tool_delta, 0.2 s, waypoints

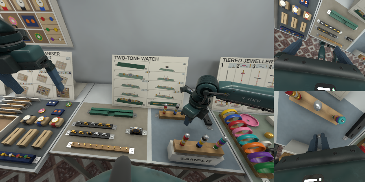R 238 427 288, 1 100 1, 83 -1 56, 13. L -300 203 257, 0 100 1, 99 0 11, 110. Base. Camera 492, 0 64 77, 100 0 0

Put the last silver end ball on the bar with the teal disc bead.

R502503484500500467487 B500500500
